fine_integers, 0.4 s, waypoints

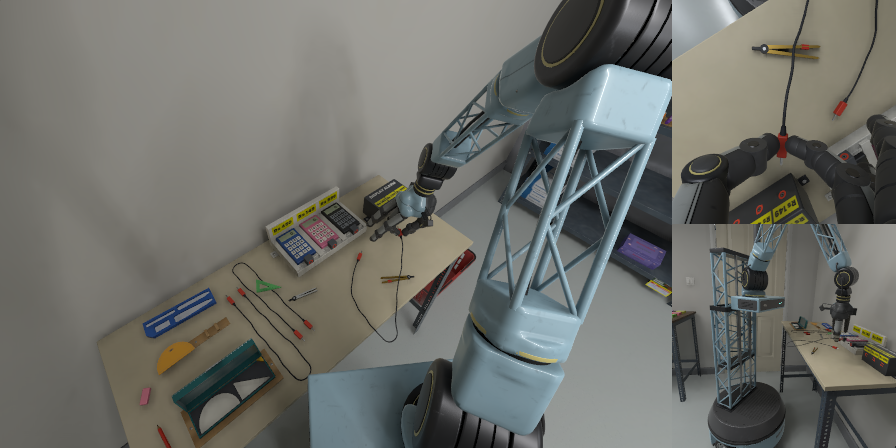R 613 -79 974, -1 19 -98, 0 98 19, 5, tips 0 -17 174, 30 98 176, 0 11 176, -30 98 176. Base. Camera 17 195 1737, 64 -7 -76, -10 -99 0
61269,-7894,97384,91,-31132,-2999,461,0,-1681,17448,3034,9788,17556,0,1110,17647,-3034,9784,17559,0,0,0

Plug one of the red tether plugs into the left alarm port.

67721,-13584,96384,7624,-28929,-5360,0,0,909,16117,3034,9777,17564,0,-2605,15294,-3034,9774,17566,62,0,-2
